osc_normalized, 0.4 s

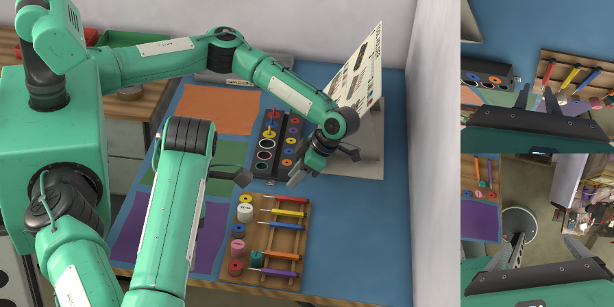R 277 -326 335, -8 0 -100, -1 -100 0, 110. L 594 107 73, -46 16 -87, -35 -94 1, 31. Base. Camera 209 -1170 1158, 14 78 -60, 99 -17 0

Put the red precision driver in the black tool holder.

[-0.001, -0.002, 0.000, 0.000, 0.000, 0.000, -1.00, -0.019, -0.127, -0.190, 0.050, 0.127, -0.009, 0.43, 0.000, 0.000, 0.000]
